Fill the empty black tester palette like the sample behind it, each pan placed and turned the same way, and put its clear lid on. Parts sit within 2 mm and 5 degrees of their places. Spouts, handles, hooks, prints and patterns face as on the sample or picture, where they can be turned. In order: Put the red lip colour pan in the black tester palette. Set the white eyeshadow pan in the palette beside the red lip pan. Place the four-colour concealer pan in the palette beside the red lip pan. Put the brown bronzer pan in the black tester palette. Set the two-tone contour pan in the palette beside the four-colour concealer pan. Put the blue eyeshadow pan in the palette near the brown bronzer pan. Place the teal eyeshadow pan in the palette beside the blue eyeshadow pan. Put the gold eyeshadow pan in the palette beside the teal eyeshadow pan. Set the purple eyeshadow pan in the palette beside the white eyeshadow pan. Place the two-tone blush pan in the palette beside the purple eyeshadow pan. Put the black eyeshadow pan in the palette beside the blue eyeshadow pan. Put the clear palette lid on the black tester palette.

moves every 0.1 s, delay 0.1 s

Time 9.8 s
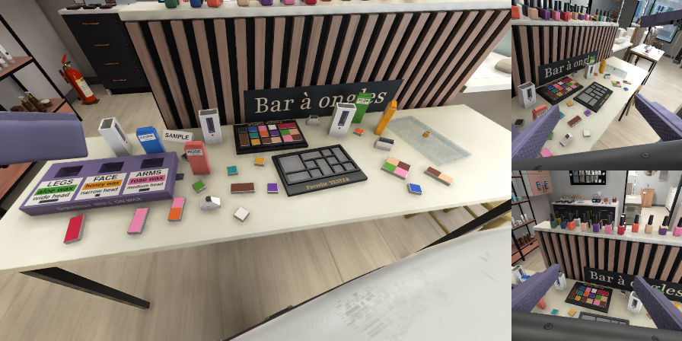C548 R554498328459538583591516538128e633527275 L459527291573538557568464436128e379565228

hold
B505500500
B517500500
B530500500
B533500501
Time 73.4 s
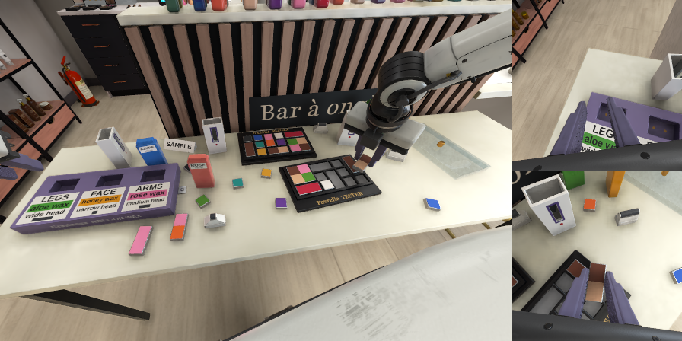C548 R574593347530591528569500428028e599483292 L370580324467579551584500554035e370528218

R470500505500518500500e481516530
R470501505500518501500e480517528
R472503505500517501500e479516525
R475504505500516501500e479515522
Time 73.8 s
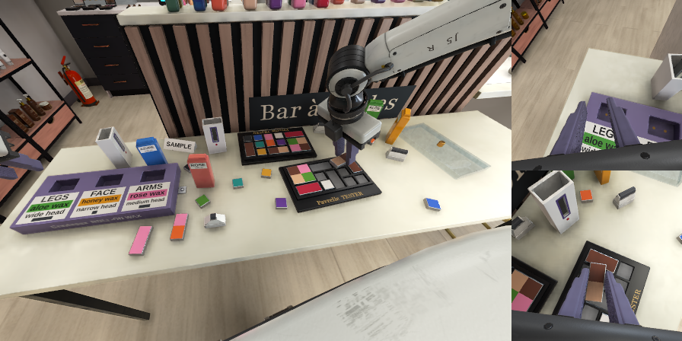C548 R561593349537591519546500411028e591490305 L370580324467579551584500554035e370528218

R479504504501513501500e483514517
R486505502501510500500e488512512
R492505501500506500500e493508508
hold
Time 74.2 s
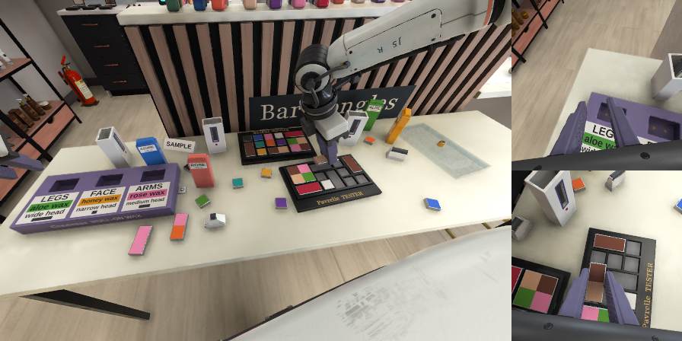C548 R552594351540591511526500404028e583495313 L370580324467579551584500554035e370528218

hold
hold
R500505500
R499510500e501510505
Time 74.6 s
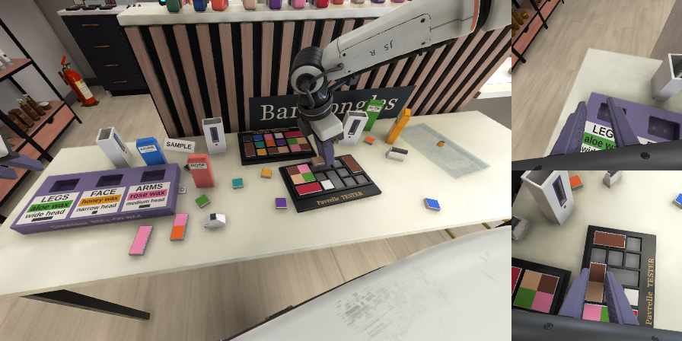C548 R551595351539591510525500403028e582497314 L370580324467579551584500554035e370528218

R499511500e503513506
R500509501e503510504
R501506500e502506502
R501504500
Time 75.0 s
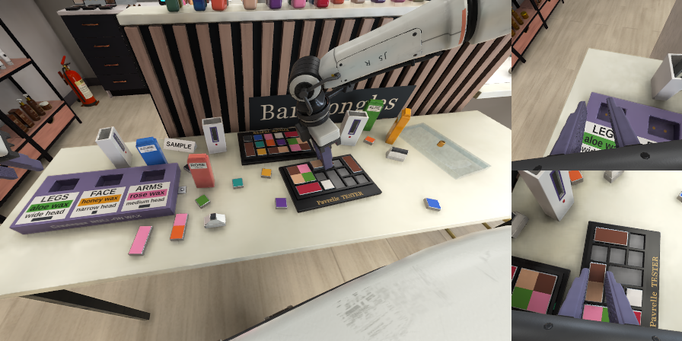C548 R551599351539591510525500403028e583500316 L370580324467579551584500554035e370528218

R500502500
R500501500500500500510
R500500500500500500507
hold
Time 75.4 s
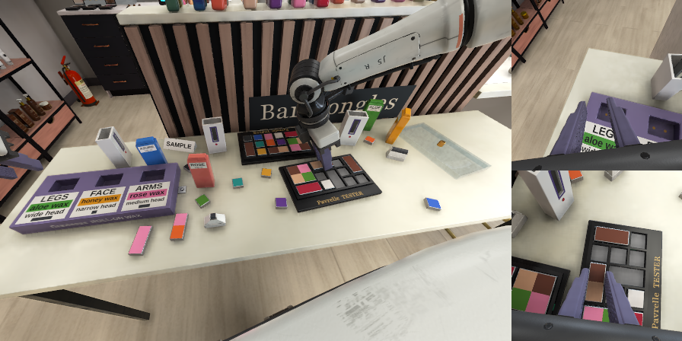C548 R551600351539591510525500403028e583501316 L370580324467579551584500554035e370528218

R500500500
hold
hold
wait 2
R501494499
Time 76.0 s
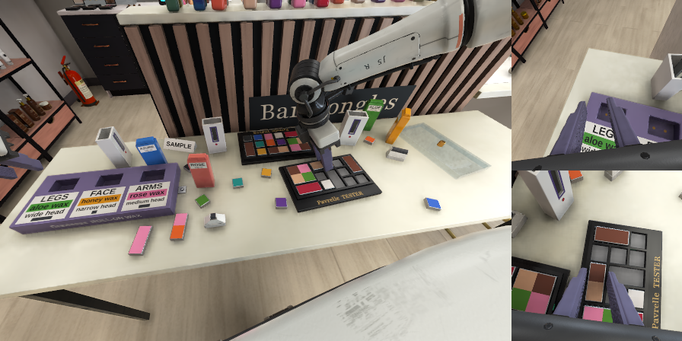C548 R551600351539591510525500403035e583501316 L370580324467579551584500554035e370528218

R503488498500498500506
R511485495500494500500
R520485492500489501500
R529489488499486501500
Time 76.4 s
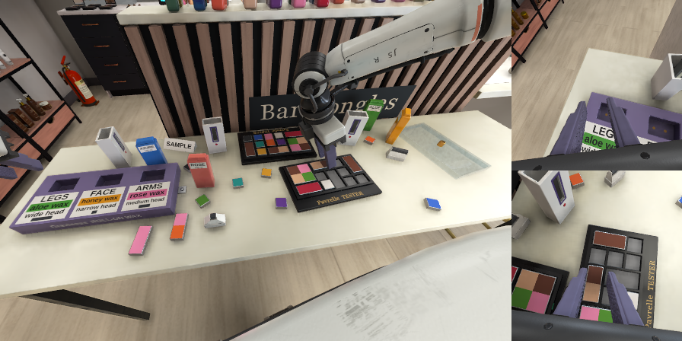C548 R553596350539591512529500404035e587499313 L370580324467579551584500554035e371528218

R535493484499484501500
R537497483499484501500e555518467
R537499484500484500500e555529464
R533500486500486500500
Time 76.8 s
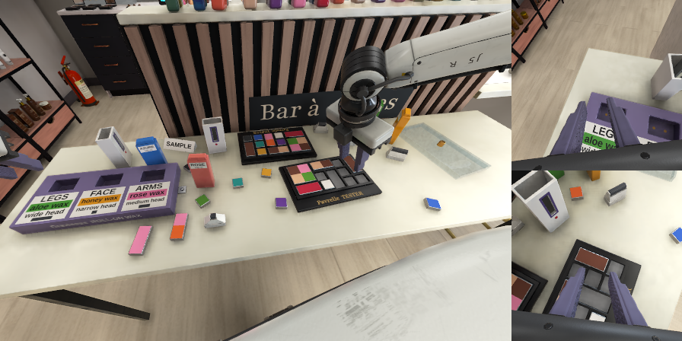C548 R568593344533592520550500414041e609503301 L370580324467579552584500554035e370528218

R528500487499488500500
R525500488499489499500
R521501491499490499500
R519501492499491499500e509586478
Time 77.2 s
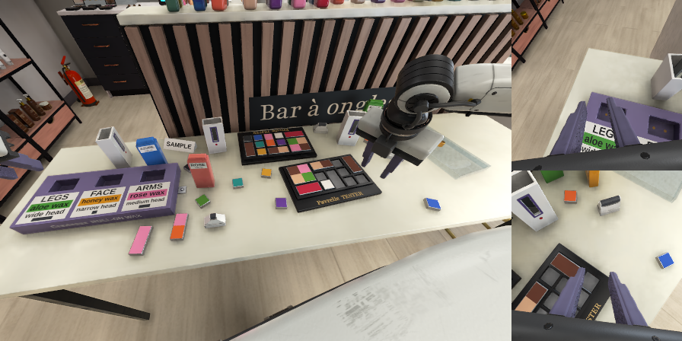C548 R580593338527593526567501426041e628525285 L370580324467579552584500554035e370528218

R520501491499492499500e501568476
R523500490499493499500e500545473
R529500487499490499500e501536462
R535501484499486500500e502530449
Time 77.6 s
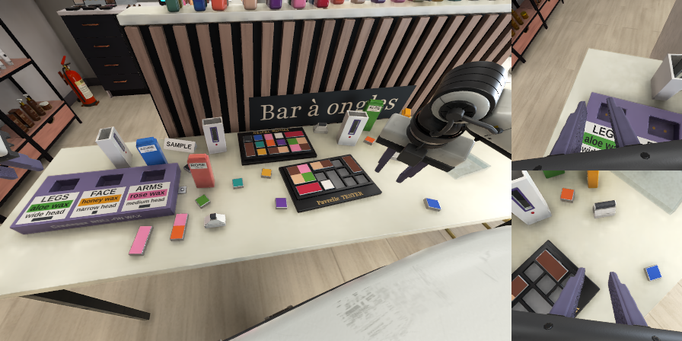C548 R588593334523593528577501436041e630557274 L370580324467579552584500554035e370528218

R539501482499484500500e502519443
R538501482499484499500e501509446
R535502484499485499500e496508454
R530503486499486499500e493510465
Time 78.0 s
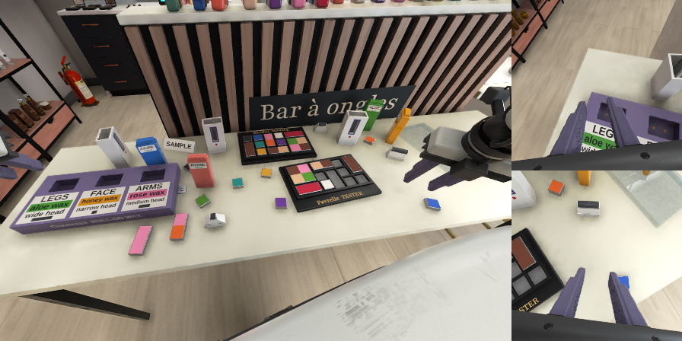C548 R604593327515594532589501455041e630566251 L370580324467579552584500554035e370528218

R522506490499489499500
R514507494500493499500
R507505497500497499500
hold
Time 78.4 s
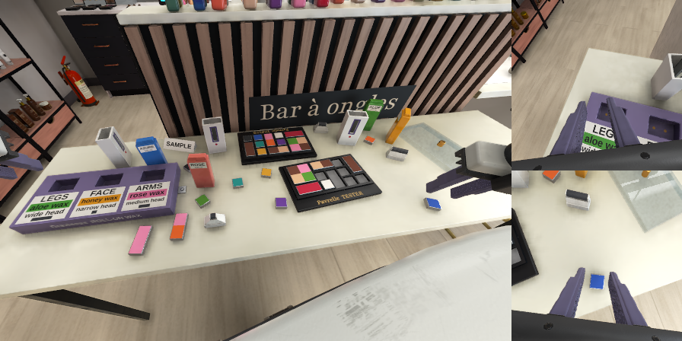C548 R614595322510594533596500471041e628570238 L370580324467579551584500554035e370528218

hold
hold
R499508500500499500500
R499515500
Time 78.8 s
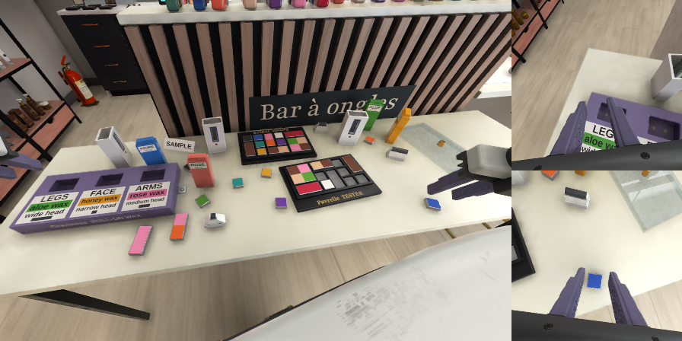C548 R615596322510594533596500471041e627570238 L370580324467579551584500554035e370528218

R499516500
R499514500
R500509500
R500506500
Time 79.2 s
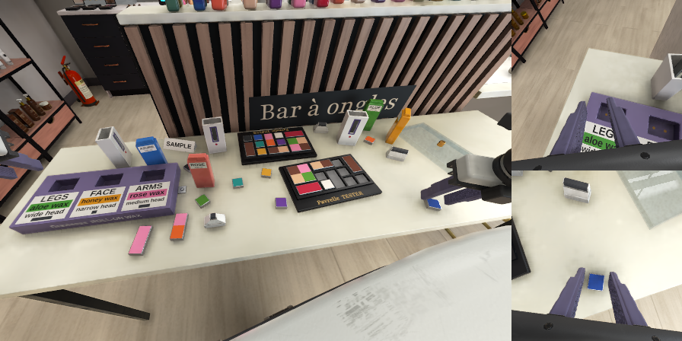C548 R614602322510594533596500472041e626572235 L370580324467579551584500554035e370528218

hold
hold
R500500500500500500483
hold
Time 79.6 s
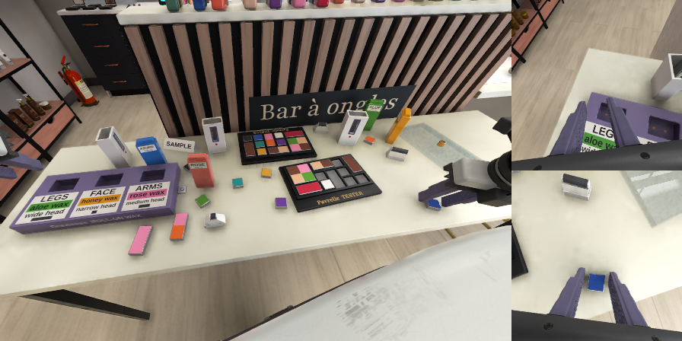C548 R614604322510594533596500472041e625572234 L370580324467579551584500554035e370528218

hold
hold
hold
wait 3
R500493500500499500500
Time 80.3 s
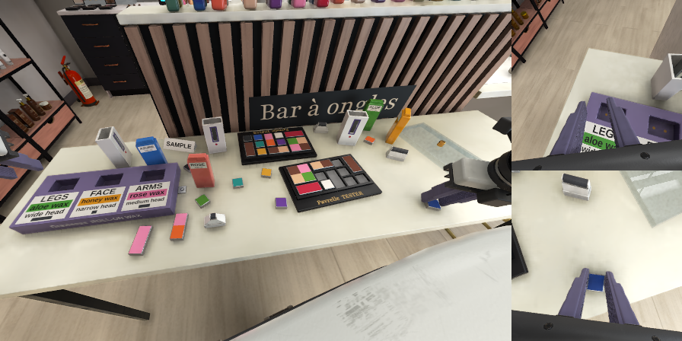C548 R614604322510594533596500472028e625572234 L370580324467579551584500554035e370528218

R498486501500498500500
R491478503500495500500
R481475506499491500500
R468480511499488500500
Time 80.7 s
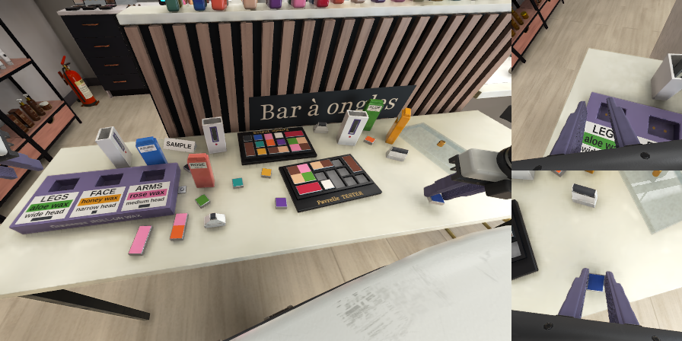C548 R612597323508594534597500478028e627571237 L370580324467579551584500554035e370528218

R457489516500487500500
R452495518501486501500
R451499517500486501500e508478533
R451500517500486501500e507472535
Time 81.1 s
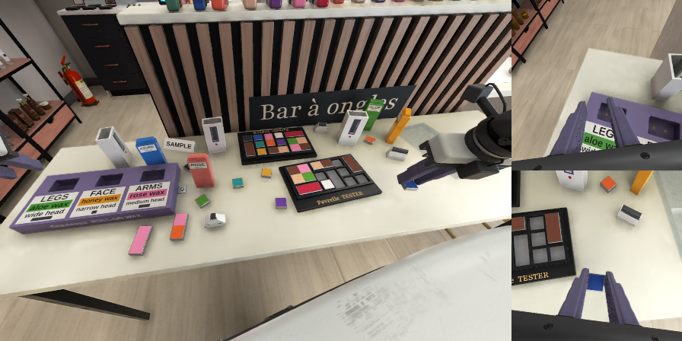C548 R593592330501594534600499497028e631565251 L370580324467579551584500554035e370528218

R451501517500486501500
R454502515501487501500
R460503513501489501500
R470505510500491501500
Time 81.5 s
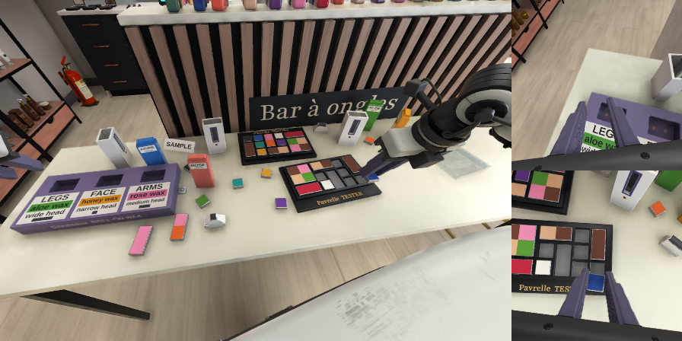C548 R572593336495594534599499517028e633551267 L370580324467579551584500554035e370528218

R481508507500494501500
R491506504501497501500
hold
hold
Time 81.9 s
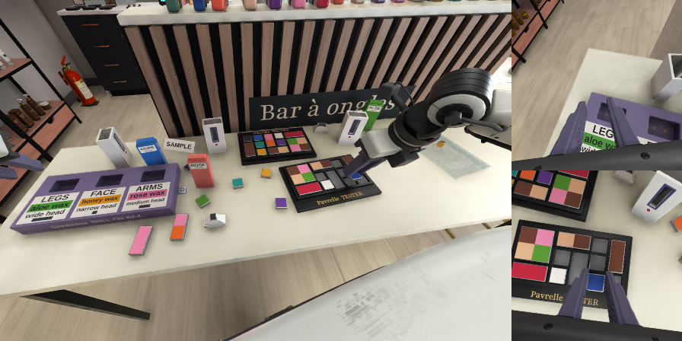C548 R565596339492594533597499525028e632544275 L370580324467579551584500554035e370528218

hold
R500505501
R500510501
R500511500
